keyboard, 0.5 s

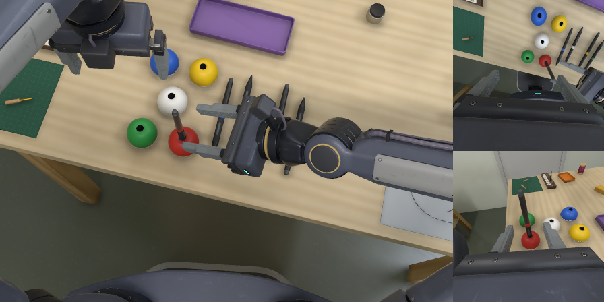R -43 734 277, -86 43 28, 32 0 95, 56. L -146 606 319, 0 100 0, 100 0 -6, 110. Camera 1635, 0 95 31, 100 0 0

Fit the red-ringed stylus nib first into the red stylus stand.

R> d37 r50 s12 z13
